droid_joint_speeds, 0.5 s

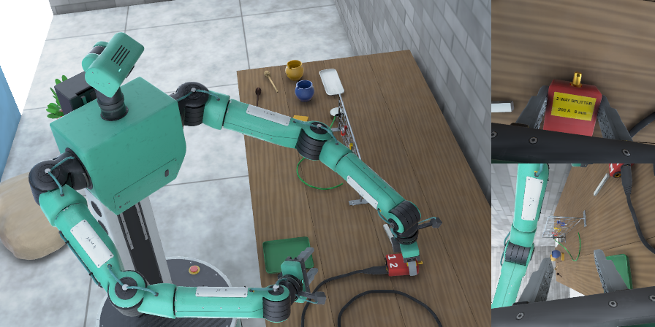R joints 72 5 -76 52 -39 64 -12, 664 175 197, -32 91 -28, 36 -16 -92, 54. L joints 70 36 -74 44 -112 75 57, 780 478 24, 11 12 -99, 75 -66 1, 60. Torso joints 643. Camera 1469 -599 1562, -60 45 -66, 66 75 -10

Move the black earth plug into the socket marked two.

[0.00, 0.00, 0.00, 0.00, 0.00, 0.00, 0.00, 0.51, 0.00, 0.00, -0.01, 0.02, -0.02, -0.01, 0.03, 0.22, 0.000]
